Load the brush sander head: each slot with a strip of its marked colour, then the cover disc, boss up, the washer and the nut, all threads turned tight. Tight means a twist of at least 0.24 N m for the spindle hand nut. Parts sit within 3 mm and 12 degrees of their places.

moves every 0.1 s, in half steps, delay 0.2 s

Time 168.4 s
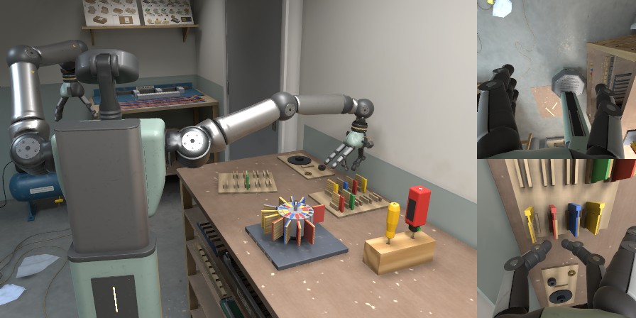C521 R610644605487599495409486462015t500483645i523603629m500516647r477603629e534574574 L324600652500600501599500514126t500576645i523426647m500426647r477426647e318535573

R489524491501500497500
R490538489503502497500
R489542491
R489534493
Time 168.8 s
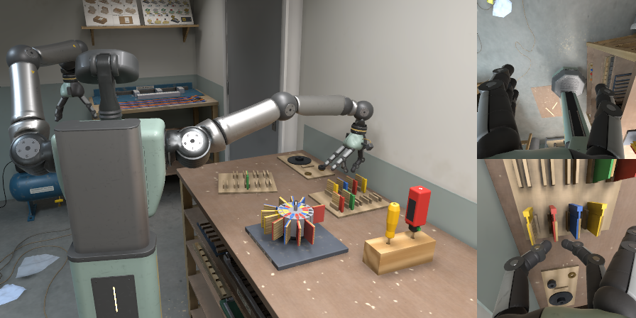C521 R609647604488599495408487462015t500483645i523603629m500516647r477603629e534573573 L324600652500600501599500514126t500576645i523426647m500426647r477426647e318535573

R491518492499500498500
R490506495
hold
hold
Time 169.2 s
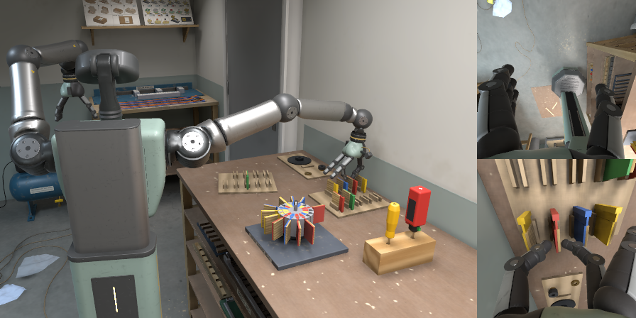C521 R609654604488599495408487463015t500483645i523603629m500516647r477603629e535575572 L324600652500600501599500514126t500576645i523426647m500426647r477426647e318535573

hold
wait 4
Rt500507500i500501499m500490498r500501499
hold
Rm500490498
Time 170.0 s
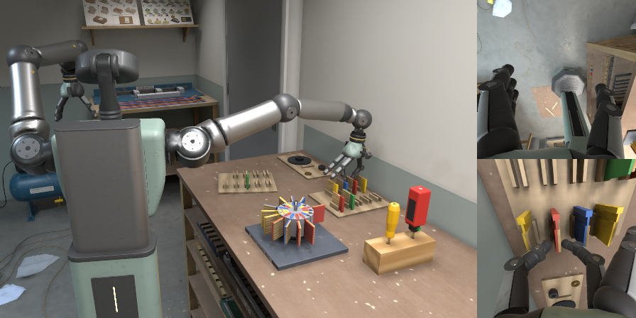C521 R609654604489599495408488463009t500485645i523603629m500512646r477603629e535575573 L324600652500600501599500514126t500576645i523426647m500426647r477426647e318535573

Rt500505499m500493498
Rt500508498m500489496
R490498495t500510497m500487494
Rt500513496
Rt500514495
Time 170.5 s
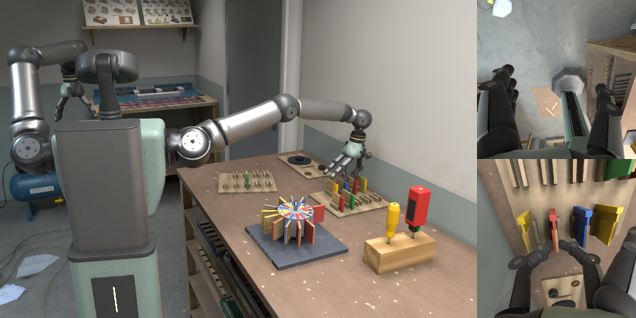C521 R609654604489599495408488463003t500488646i523604628m500509646r477604628e535575573 L324600652500600501599500514126t500576645i523426647m500426647r477426647e318535573

Rt500516493
Rt500516492m500487494
hold
hold
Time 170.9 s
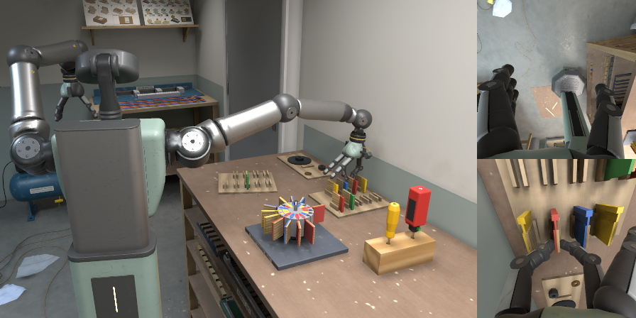C521 R609654604489599495408488463003t500491645i523604628m500511647r477604628e535575573 L324600652500600501599500514126t500576645i523426647m500426647r477426647e318535573

R489486493
R489470493
R490446495
R488426496
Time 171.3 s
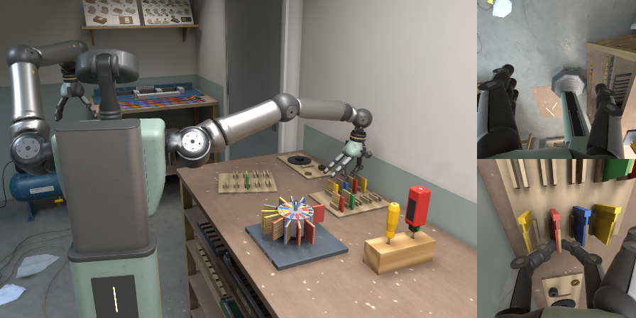C521 R609650604488599495408488463003t500492645i523604628m500512647r477604628e534573572 L324600652500600501599500514126t500576645i523426647m500426647r477426647e318535573

R482416496502498499500
R472416492502494499500e487488517
R450424489500486500500e475460513
R425440485500480500500e463430498
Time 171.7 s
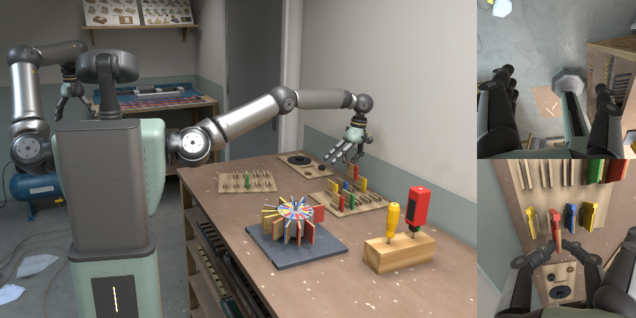C521 R607632604489599496409488459003t500492645i523604628m500512647r477604628e531566573 L324600652500600501599500514126t500576645i523426647m500426647r477426647e318535573

R403456482500476500500
R389470478500472500500
R382486476498470501500
R379496477498468501500
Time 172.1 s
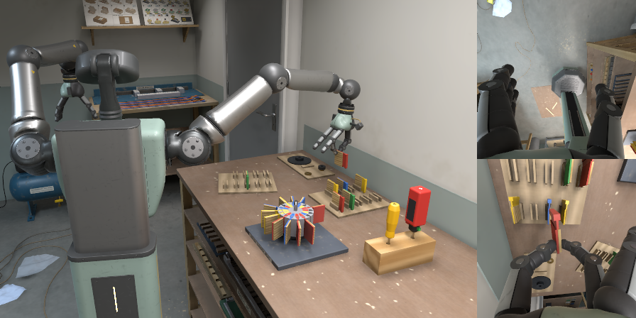C521 R589624601490599494417488445003t500492645i523604628m500512647r477604628e522543562 L324600652500600501599500514126t500576645i523426647m500426647r477426647e318535573

R375502481498466501500e484466444
R377504480499466503500e502490444
R377502480499466503500e505498452
R381502479496470501500e504504463
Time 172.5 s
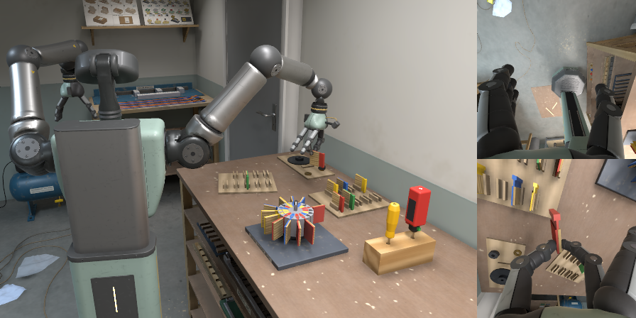C521 R564624597492599491433488426003t500492645i523604628m500512647r477604628e517533541 L324600652500600501599500514126t500576645i523426647m500426647r477426647e318535574

R392502481496478501500e513512475
R406502485499482503500e514512485
R435500488499488503500
R460500492
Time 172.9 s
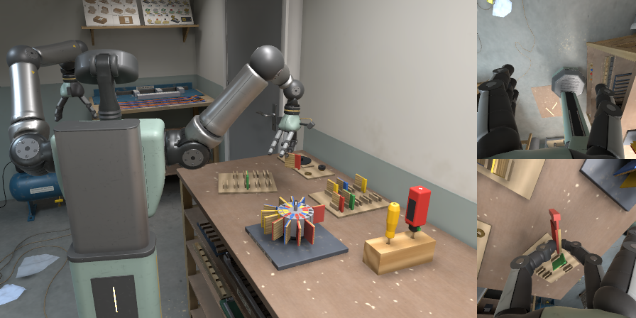C521 R541624594494599489448487416003t500492645i523604628m500512647r477604628e517533528 L324600652500600501599500514126t500576645i523426647m500426647r477426647e318535574

R477500495501498502500
R491500497
hold
hold
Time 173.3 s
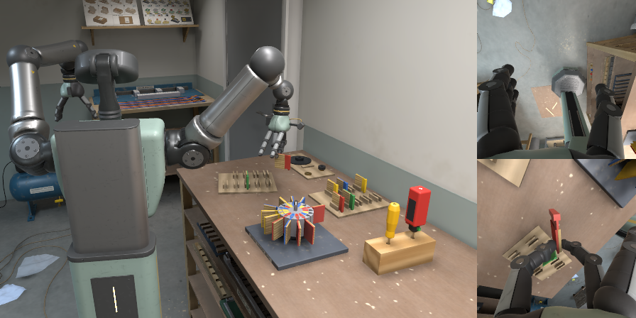C521 R536624593494599488451487414003t500492645i523604628m500512647r477604628e517533526 L324600652500600501599500514126t500576645i523426647m500426647r477426647e318535574

hold
hold
R495500497
R495502497
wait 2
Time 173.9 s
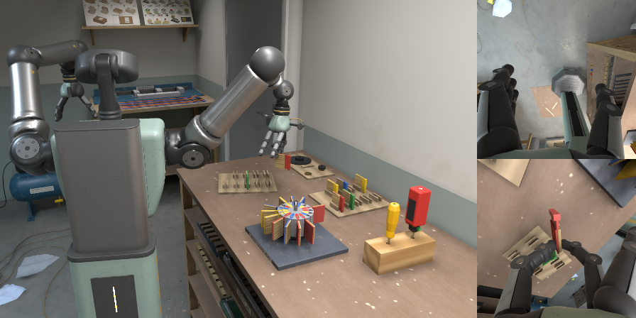C521 R535624593493599488451487414003t500492645i523604628m500512647r477604628e517533526 L324600652500600501599500514126t500576645i523426647m500426647r477426647e318535574

hold
B498500496
B489499484
B477497466
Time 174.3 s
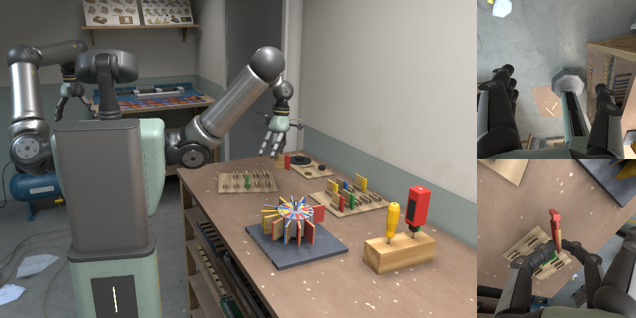C521 R536624592493599488450486415003t500492645i523604628m500512647r477604628e517533526 L325600653500600501599500513126t500576645i523426647m500426647r477426647e318535574

B466496450
R503498484 B459495440
B456496437
L491506491 B461495444
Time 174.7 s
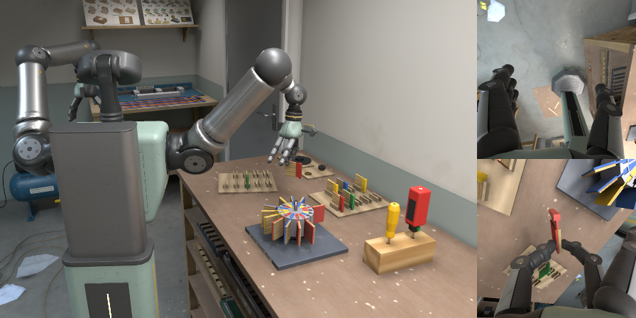C521 R549625562492599489439486422003t500492645i523604628m500512647r477604628e521533497 L348600649500600501600500500126t500576645i523426647m500426647r477426647e329534571

B471496457
B484497474
hold
hold
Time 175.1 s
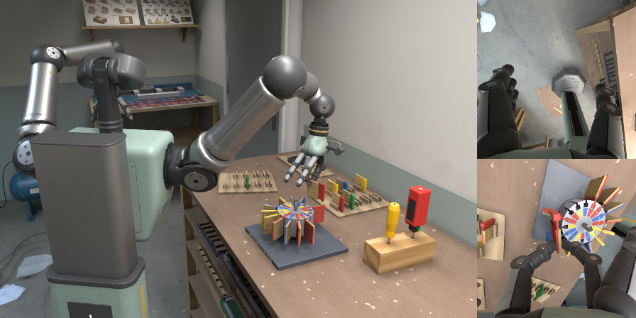C521 R557624527491599491429487431003t500492645i523604628m500512647r477604628e521533469 L369600641500600501599500487126t500576645i523426647m500426647r477426647e342535568

L498504501
hold
hold
L496498487
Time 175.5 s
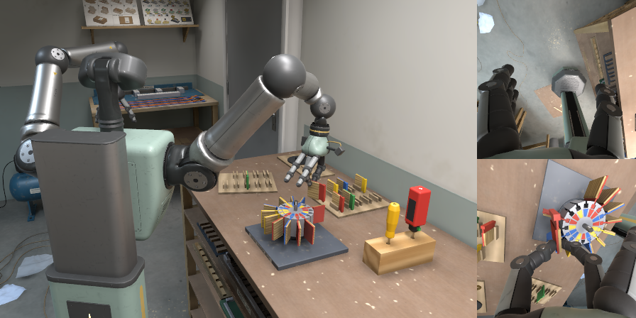C521 R557624530490599490429486431003t500492645i523604628m500512647r477604628e521533469 L369601644500600500599500487126t500576645i523426647m500426647r477426647e342535568

hold
L495508497
hold
hold
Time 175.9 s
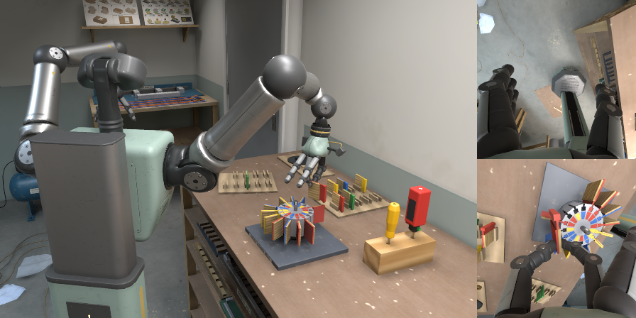C521 R557624529491599491429487431003t500492645i523604628m500512647r477604628e521533469 L369600642500600501599500487126t500576645i523426647m500426647r477426647e342535568

R494490496
R488480496
R468470500 L496504495
R445466506
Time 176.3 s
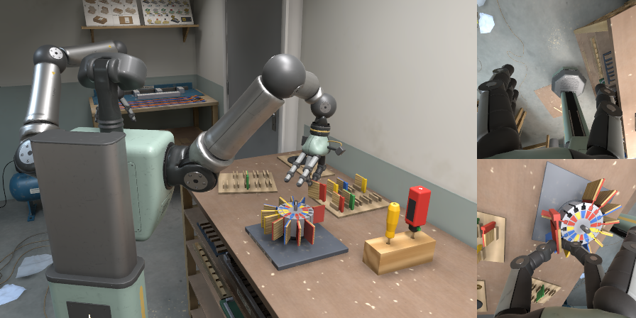C521 R556622529491599491429487431003t500492645i523604628m500512647r477604628e520532469 L369600642500600501599500487126t500576645i523426647m500426647r477426647e342534568

R417470511
R398482511498500501500
R396500510
R408516510
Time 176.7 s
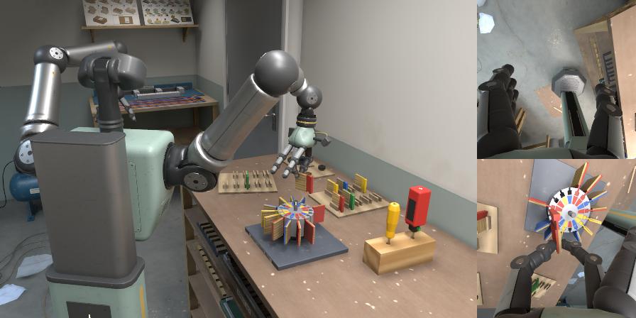C521 R541616531491599490429487431003t500492645i523604628m500512647r477604628e515531464 L369600642500600501599500487126t500576645i523426647m500426647r477426647e342535568

R433530508
R460538505
R480536503
R489526499
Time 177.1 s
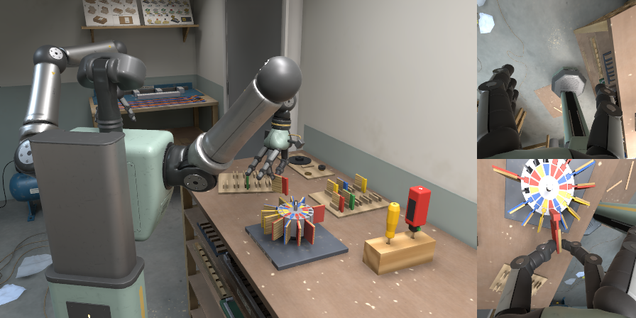C521 R526622533491599490429486431003t500492645i523604628m500512647r477604628e519535462 L370600642500600501599500487126t500576645i523426647m500426647r477426647e342535568

R495512497
R495504497
hold
hold
